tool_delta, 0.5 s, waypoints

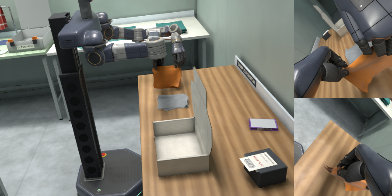R -19 707 1727, 0 98 -22, 0 22 98, 0, tips 15 35 125, 22 51 126, 2 50 126, -12 48 122, -28 49 109. L 113 708 1729, 0 97 -23, -1 23 97, 0, tips 17 -40 125, 23 -54 127, 3 -52 124, -12 -47 122, -28 -49 109. Base. Camera 860, -5 47 88, 99 10 0

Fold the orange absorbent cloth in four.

R501572527501501500499t505538481i496478489m503489494r500500500l500501500 L500572527500500500500t503462479i496523489m501508496r500499500l500500500 B500500500
